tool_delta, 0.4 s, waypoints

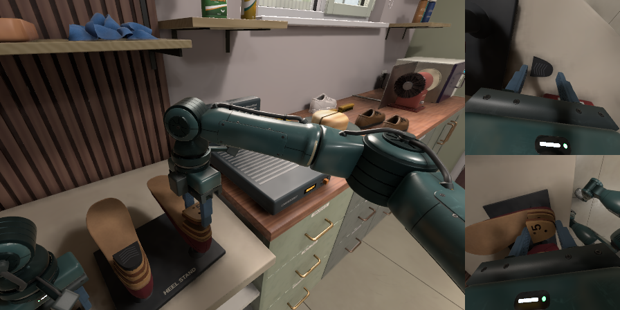R -74 330 327, 0 100 0, 69 0 -72, 50. L -310 459 185, 0 100 0, -60 0 -80, 58. Base. Head 0 30. Camera 1313, 0 50 87, 100 0 0

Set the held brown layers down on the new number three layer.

R500500512500500500494 L500500516500500501500 B500500500
